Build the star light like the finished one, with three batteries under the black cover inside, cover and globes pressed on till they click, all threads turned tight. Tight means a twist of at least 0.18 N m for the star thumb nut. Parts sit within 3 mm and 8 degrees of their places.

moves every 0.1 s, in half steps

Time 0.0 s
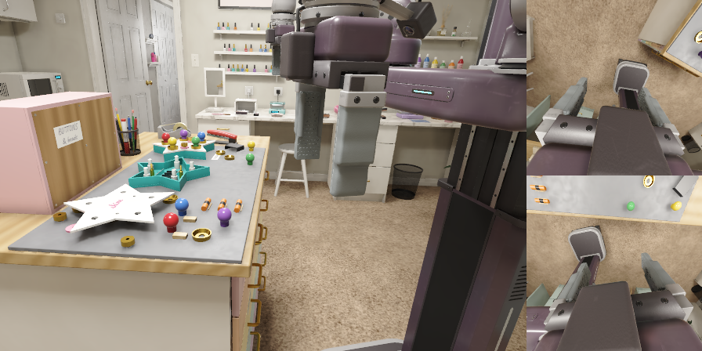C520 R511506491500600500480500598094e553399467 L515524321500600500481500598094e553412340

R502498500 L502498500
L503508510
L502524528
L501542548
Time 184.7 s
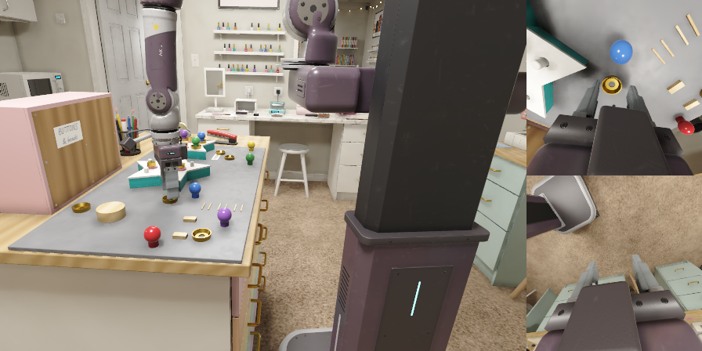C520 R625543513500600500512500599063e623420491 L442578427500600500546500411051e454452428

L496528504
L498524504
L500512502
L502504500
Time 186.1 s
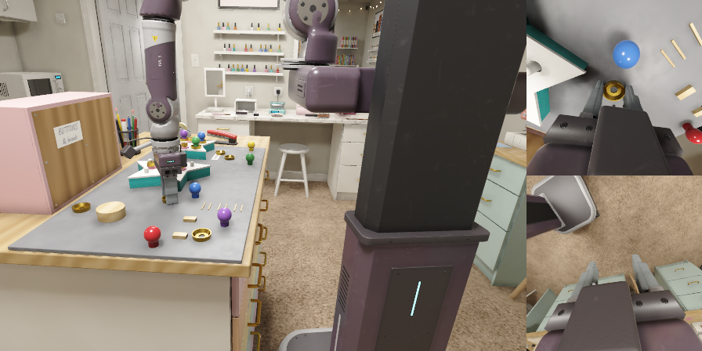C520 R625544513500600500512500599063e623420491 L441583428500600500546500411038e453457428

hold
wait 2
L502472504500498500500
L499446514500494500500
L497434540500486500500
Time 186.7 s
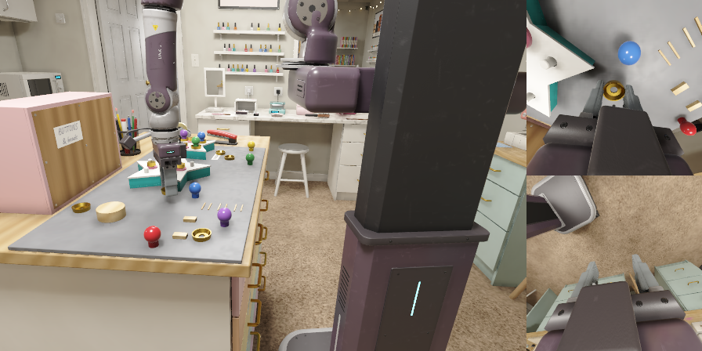C520 R625543513500600500512500599063e623420491 L440576430499600500549500413038e454452430

L493436566500476498500
L490454585500472498500
L487474593502474500500
L488488581502478500500
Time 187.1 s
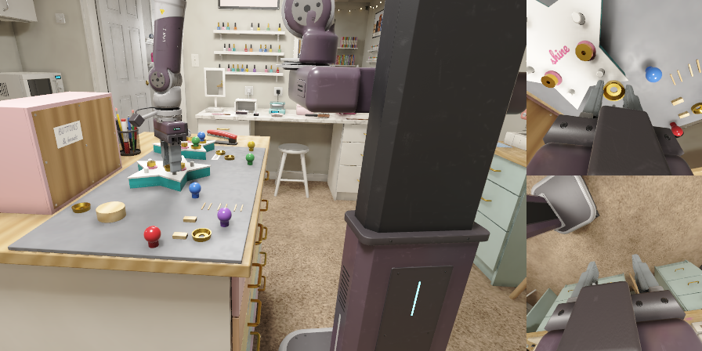C520 R625544513500600500512500599063e623420491 L438568448499600499564500423038e458444442

L492496562502482498500
L496500534
L499498510
L502498500
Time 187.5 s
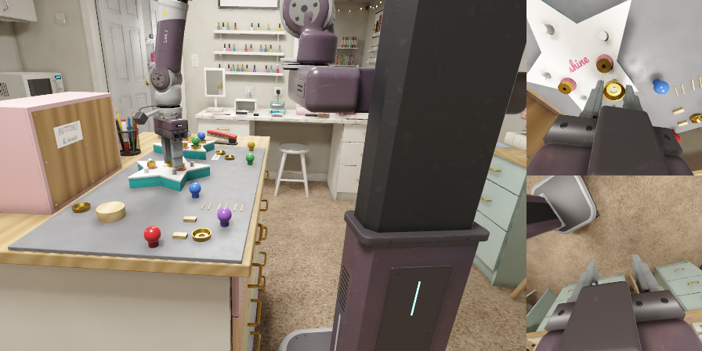C520 R625544513500600500512500599063e623420491 L437567454500600500569500427038e458444448

hold
hold
hold
L502506498
L504514498
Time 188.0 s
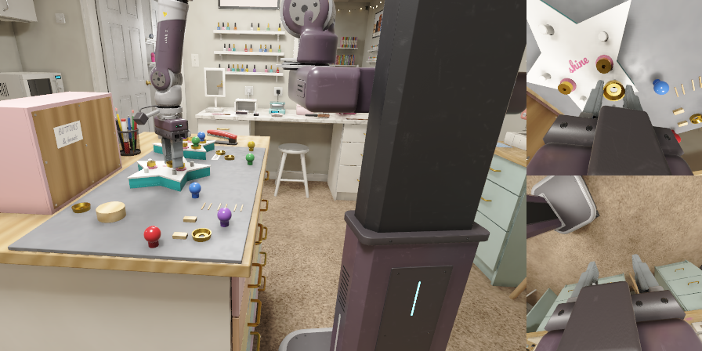C520 R625544513500600500512500599063e623420491 L437568454500600500569500427038e458445448

L504514498
L502512500500500502500
L502512498
L502514498
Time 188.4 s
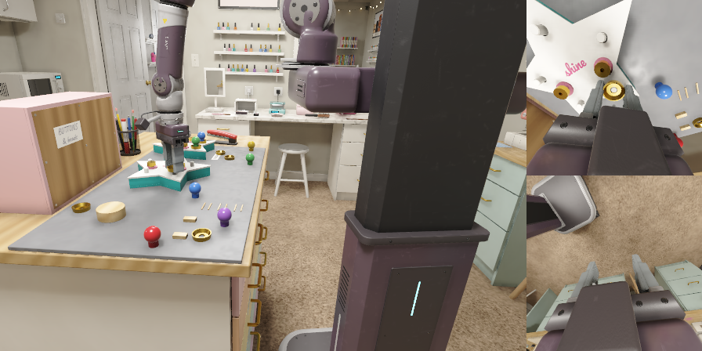C520 R625544513500600500512500599063e623420491 L437572454500600500569500427038e457448449

L500512498
L500510498
L502506498
L502500498500500500510
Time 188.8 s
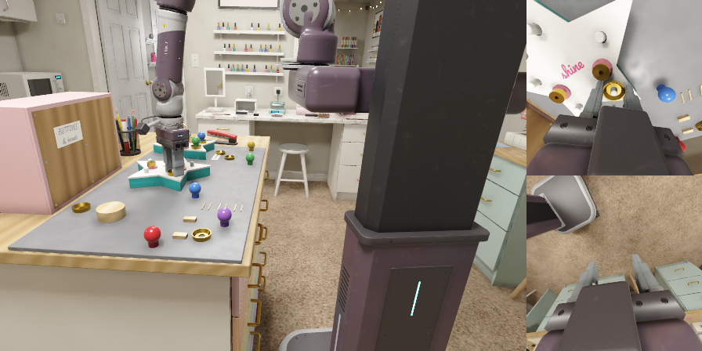C520 R625544513500600500512500599063e623420491 L437574454500600500569500427038e456450449

L502498500500500500506
hold
L502498498
hold
hold
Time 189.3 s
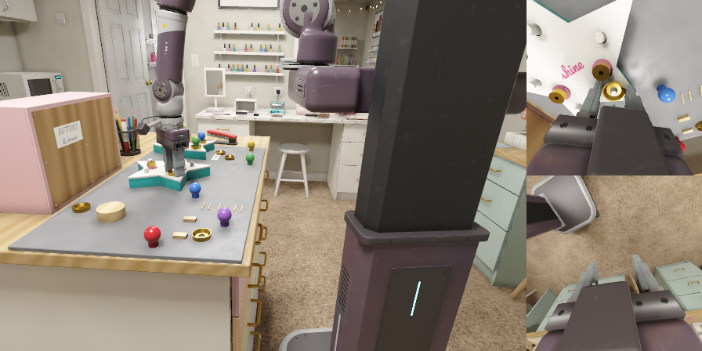C520 R625544513500600500512500599063e623420491 L437574454500600500569500427044e456450449

hold
L498470496
L495446492500494500500
L482454477500468500500
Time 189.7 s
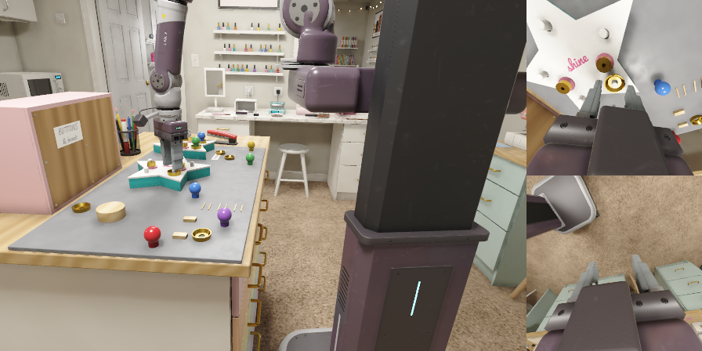C520 R625544513500600500512500599063e623420491 L436569454500600500570500428044e458445448

L465476461500438502500
L451496452502422502500
L448506448502416502503
L446506446502414502500
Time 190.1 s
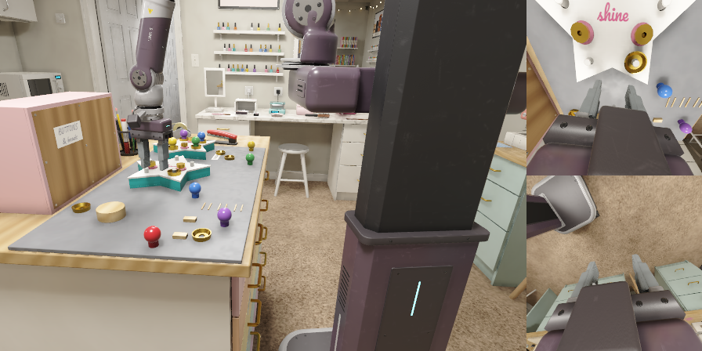C520 R625544513500600500512500599063e623420491 L425567443499600500598502481047e455446440

L448506446500416502500
L448506446500418502500
L448508446502418502500
L446508446502416502500
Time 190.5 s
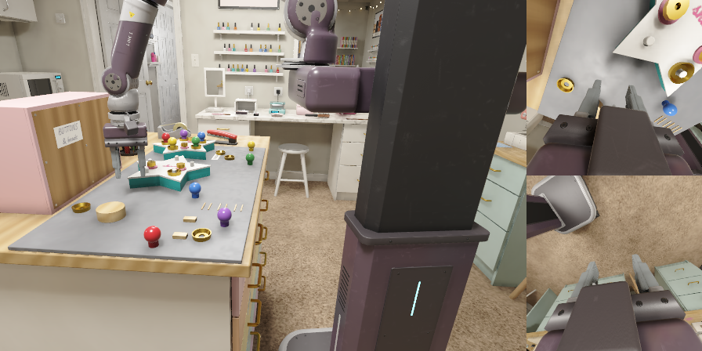C520 R625544513500600500512500599063e623420491 L414569432498600500591502542047e451451432

L448506448502416502500
L448506448502416504500
L448506448504418504500
L448506446504418502500
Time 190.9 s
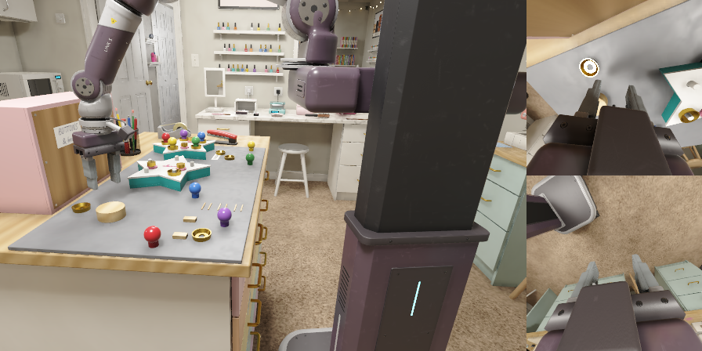C520 R625543513500600500512500599063e623420491 L402571421496600501549502587047e448458425

L450506448504420502500
L459506457504432502500
L470504470502450502500
L483500483500472502500
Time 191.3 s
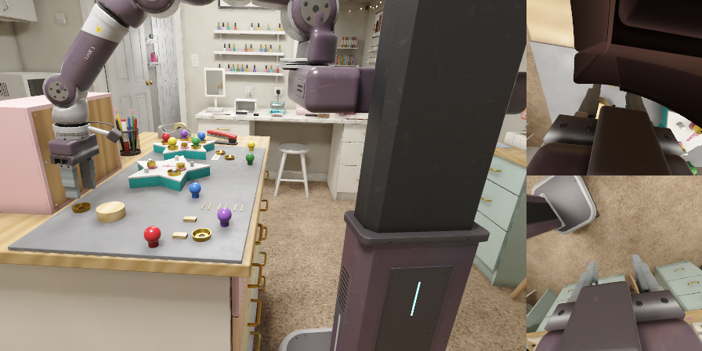C520 R625543513500600500512500599063e623420491 L393572412495600500507500600047e446466419

L494498494500490502500
L502498500
hold
L502500500
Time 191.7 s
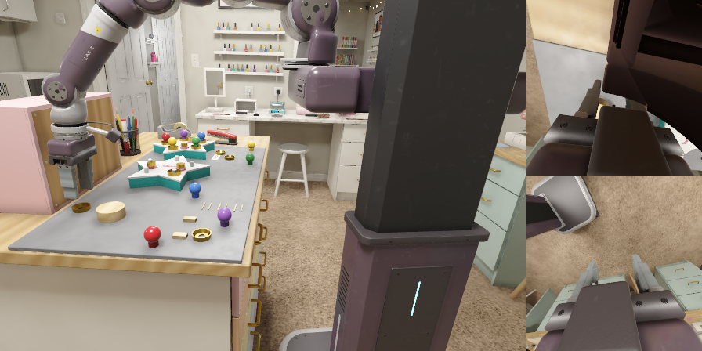C520 R625544513500600500512500599063e623420491 L393572412494600500505500600047e446467419

L498518500
L496534502
L498542502
L500538500
